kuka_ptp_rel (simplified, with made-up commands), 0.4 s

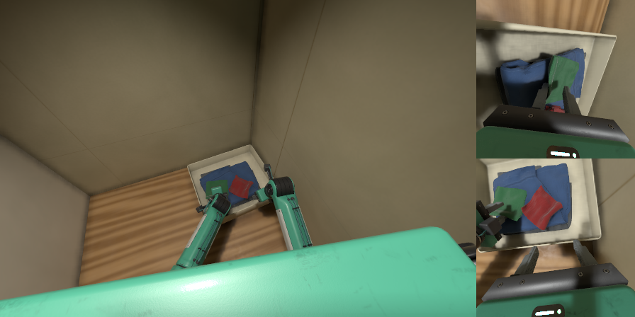R joints -7 -2 -5 111 3 -81 -14, 487 -179 178, 38 12 -92, 31 -95 0, 72. L joints 5 -6 -28 74 -33 -49 138, 575 30 72, 66 6 -75, 75 7 66, 30. Torso joints 938. Base. Head -9 52. Camera 128 -12 922, 61 -9 -79, -15 -99 0

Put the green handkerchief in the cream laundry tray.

L: PTP_REL {A1 0.66, A2 -0.11, A3 0.24, A4 0.11, A5 0.61, A6 -0.47, A7 -0.76}
L: GRIP(38.3)
